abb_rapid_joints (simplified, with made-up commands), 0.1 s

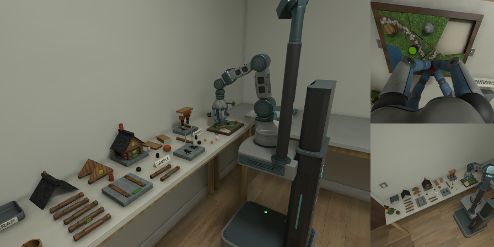R joints 62 -68 2 123 0 54 -45, 436 -116 56, 0 0 -100, 63 78 0, 16, tips 0 -18 156, 17 0 157, 0 17 157, -18 0 157. Torso joints 532. Base. Camera -292 1153 562, 60 -73 -34, -78 -62 -4
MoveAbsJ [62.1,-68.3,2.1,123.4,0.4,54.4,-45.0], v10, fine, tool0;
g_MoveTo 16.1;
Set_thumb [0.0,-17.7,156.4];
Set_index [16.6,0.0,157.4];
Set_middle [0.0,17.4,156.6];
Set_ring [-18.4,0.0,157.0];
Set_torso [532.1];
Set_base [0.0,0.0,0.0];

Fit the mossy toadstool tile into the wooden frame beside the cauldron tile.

MoveAbsJ [62.1,-68.3,2.2,123.5,0.4,54.2,-45.0], v10, fine, tool0;
g_MoveTo 1.5;
Set_thumb [0.0,-7.3,151.3];
Set_index [-1.3,0.0,148.2];
Set_middle [0.0,1.7,147.6];
Set_ring [-0.8,0.0,147.6];
